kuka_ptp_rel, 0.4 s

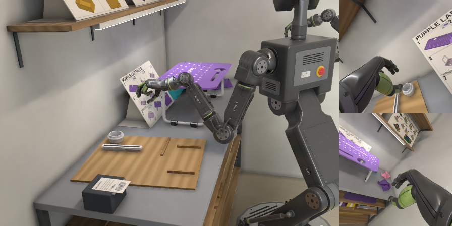R joints -20 76 57 124 101 -63 -1, 396 -338 384, 41 23 -88, 77 43 47, 31, tips 15 24 124, 24 69 125, 6 69 125, -10 40 66, -21 39 59. L joints 3 20 37 127 -10 -71 21, 385 577 210, 35 48 -80, -47 -65 -60, 38, tips 15 -20 125, 23 -73 125, 6 -74 125, -10 -40 66, -22 -39 59. Torso joints 408. Base. Camera -1077 1164 742, 84 -41 -36, -46 -89 -5

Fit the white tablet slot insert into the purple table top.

R: GRIP(30.4)
L: PTP_REL {A1 7.66, A2 -0.46, A3 -2.09, A4 -7.69, A5 -14.15, A6 -8.65, A7 5.75}
L: GRIP(38.1)
